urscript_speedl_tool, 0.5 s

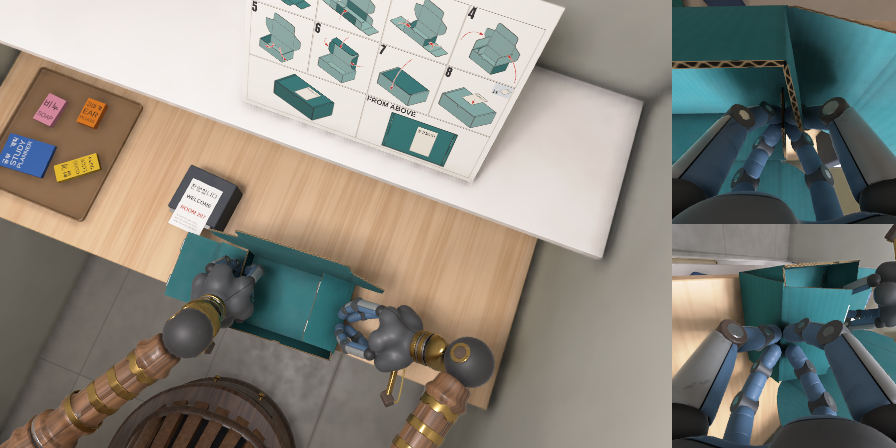R 20 1040 28, -70 67 24, -26 -56 79, 16, tips 0 -18 179, 16 -3 178, -1 18 179, -18 -1 179. L -210 1088 136, 14 88 46, -87 33 -36, 6, tips 0 12 175, 11 -2 179, -1 -13 174, -11 1 178. Base. Camera 1134, 0 97 22, 100 0 0

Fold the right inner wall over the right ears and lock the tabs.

speedl(in_tool([-0.009, -0.014, 0.012, 0.05, -0.06, -0.01]), a=5) # right
rq_move(233) # right
set_thumb([0.000, 0.000, 0.000]) # right
set_index([0.004, 0.005, 0.001]) # right
set_middle([0.003, 0.000, 0.000]) # right
set_ring([0.000, 0.000, 0.000]) # right
speedl(in_tool([0.000, 0.000, -0.001, 0.00, 0.00, 0.00]), a=5) # left
rq_move(255) # left
set_thumb([0.000, 0.000, 0.000]) # left
set_index([0.000, 0.000, 0.000]) # left
set_middle([0.000, 0.000, 0.000]) # left
set_ring([0.000, 0.000, 0.000]) # left
set_base([0.000, 0.000, 0.000])
